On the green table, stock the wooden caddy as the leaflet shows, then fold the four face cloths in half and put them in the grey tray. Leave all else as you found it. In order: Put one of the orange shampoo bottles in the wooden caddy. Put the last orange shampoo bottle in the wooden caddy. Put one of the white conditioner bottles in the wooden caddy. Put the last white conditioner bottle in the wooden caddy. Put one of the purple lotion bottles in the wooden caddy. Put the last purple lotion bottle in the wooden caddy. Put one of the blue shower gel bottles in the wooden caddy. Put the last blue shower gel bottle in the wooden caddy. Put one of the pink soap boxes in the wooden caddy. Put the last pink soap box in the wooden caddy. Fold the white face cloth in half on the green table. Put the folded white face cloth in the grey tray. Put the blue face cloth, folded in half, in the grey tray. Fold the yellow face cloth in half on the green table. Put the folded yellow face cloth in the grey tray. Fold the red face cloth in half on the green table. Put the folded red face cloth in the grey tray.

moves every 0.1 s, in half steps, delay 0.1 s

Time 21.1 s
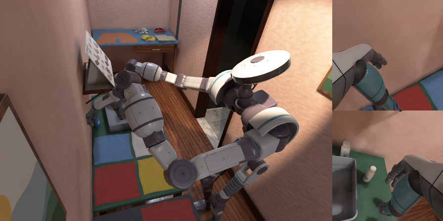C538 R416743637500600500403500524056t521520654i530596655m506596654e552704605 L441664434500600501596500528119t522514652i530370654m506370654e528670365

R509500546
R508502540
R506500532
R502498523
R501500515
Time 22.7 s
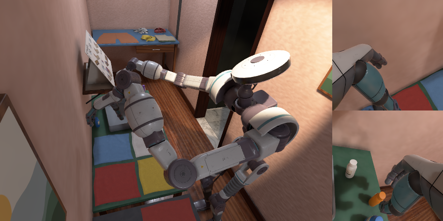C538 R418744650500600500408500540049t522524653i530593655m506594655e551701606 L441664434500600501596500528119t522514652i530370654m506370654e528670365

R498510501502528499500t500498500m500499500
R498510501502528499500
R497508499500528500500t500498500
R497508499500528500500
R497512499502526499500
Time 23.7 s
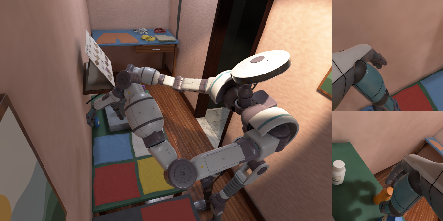C538 R417756650500600500430500571048t521524653i530592655m506592655e548708601 L440664434500600501596500528119t522514652i530370654m506370654e528670365

R500526500
R500516500
R500512500
hold
hold
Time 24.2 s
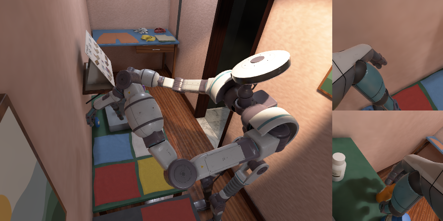C538 R417761650500600500430500571048t521524653i530592655m506592655e547710599 L441664434500600501596500528119t522514652i530370654m506370654e528670365

hold
Rt500503500i500496500m500496500
Rt500505500i500495500m500495500
Ri500495500m500495500
Rt500504500i500495500m500495500
Rt500504500i500495500m500495500
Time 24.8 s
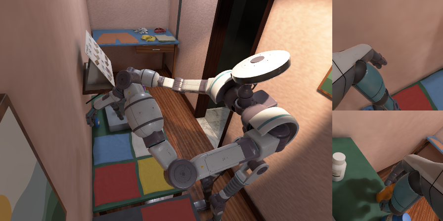C538 R417761650500600500430500571038t521528653i530587655m506587655e547710599 L441664434500600501596500528119t522514652i530370654m506370654e528670365

Rt500504500i500495500m500495500
Rt500504500i500495500m500495500
Rt500504500i500495500m500495500
Rt500504500i500494500m500495500
Rt500499500i500500499m500495500
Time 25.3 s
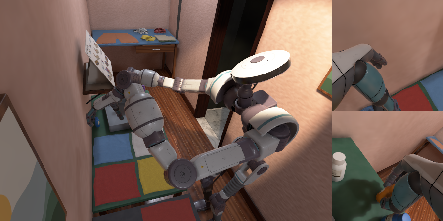C538 R417761650500600500430500571026t522533653i530580655m506579655e547710599 L441664434500600501596500528119t522514652i530370654m506370654e528670365

Rt500505499i500497499m500499499
Rt501511497i500494498m500499498
hold
Rm500497499
Rt500509498i499493498m500496499
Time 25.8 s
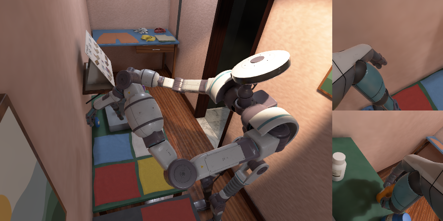C538 R417761650500600500430500571024t522534653i530579655m506579654e547710599 L441664434500600501596500528119t522514652i530370654m506370654e528670365

Rt500510498
hold
Ri500492498
Rt501511498
R500494500
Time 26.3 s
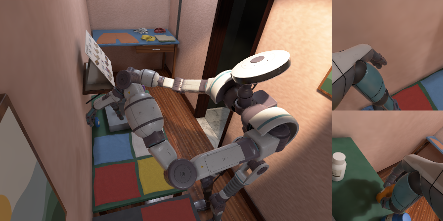C538 R417761650500600500430500571024t521534653i530578654m506578654e547710599 L441664434500600501596500528119t522514652i530370654m506370654e528670365

R500484500t501512497
R502466499
R502446499i499492498m500496499
R500426500
R500412500t501513497i499491497m500495498e498464518
